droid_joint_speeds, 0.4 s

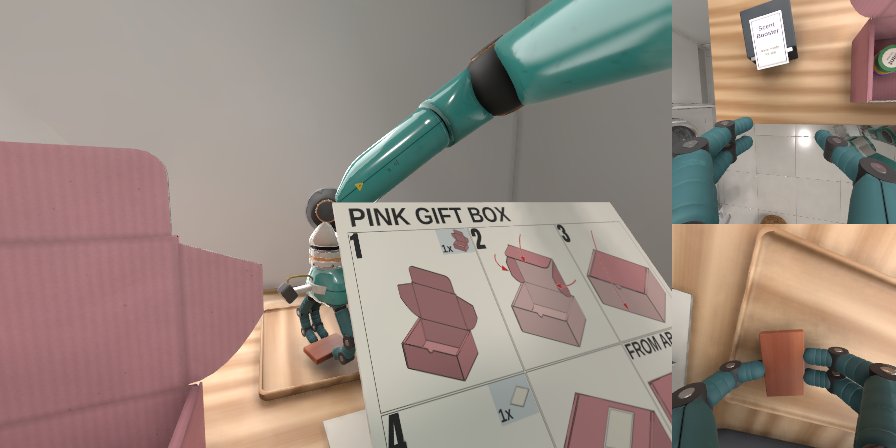R joints 104 71 -118 102 -81 51 -129, 457 -307 19, 1 0 -100, 100 -8 1, 36, tips 0 -27 129, 12 26 130, -12 26 130. L joints 100 94 -77 126 -88 80 -65, 422 311 220, 28 6 -96, -49 -85 -20, 68, tips 0 43 145, 12 -42 147, -12 -43 147. Torso joints 471. Base. Head -43 5. Camera 175 -63 266, 73 -68 -10, -68 -73 0

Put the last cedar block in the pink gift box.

[0.52, 0.39, -0.06, 0.65, -0.43, 0.09, 0.81, 0.83, 0.000, 0.000, 0.000, 0.000, 0.000, 0.000, 0.000, 0.000, 0.000, 0.01, 0.00, 0.01, 0.00, 0.01, 0.01, 0.00, 0.46, 0.000, 0.000, 0.000, 0.000, 0.000, 0.000, 0.000, 0.000, 0.000, -0.002, 0.000, 0.000, 0.000, 0.00, 0.00]
